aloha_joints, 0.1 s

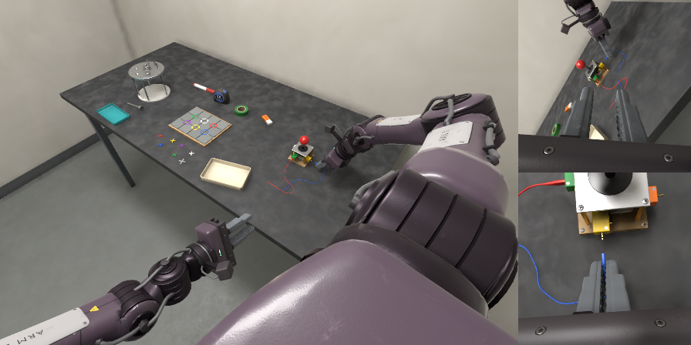R joints 0 81 -46 56 -16 26 -108, 374 -688 29, 49 4 -87, 9 -100 0, 3. L joints 72 5 -126 91 22 -1 -170, 338 -273 183, 0 -97 -26, -48 23 -85, 22. Torso joints 828. Camera 107 -62 736, 44 -48 -76, -74 -67 0
[1.265, 0.082, -2.194, 1.584, 0.377, -0.009, -2.971, 0.20, -0.001, 1.405, -0.795, 0.985, -0.287, 0.459, -1.889, 0.03, 0.828]

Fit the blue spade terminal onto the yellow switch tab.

[1.264, 0.082, -2.195, 1.584, 0.377, -0.009, -2.971, 0.20, -0.006, 1.409, -0.794, 0.994, -0.282, 0.455, -1.883, 0.00, 0.828]
